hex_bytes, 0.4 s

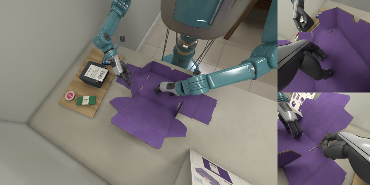R -109 599 342, 52 85 -3, -5 0 -100, 0, tips 33 78 95, 29 109 122, 5 41 64. L 81 640 245, -1 100 0, 95 1 -31, 42, tips 16 -20 123, 21 -77 125, 4 -78 125. Base. Camera 657, -10 93 37, 99 10 0

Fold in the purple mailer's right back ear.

804802814800800800FFF8008008008008008008008008008008008008008008007A3800800800800800800800800800800800800
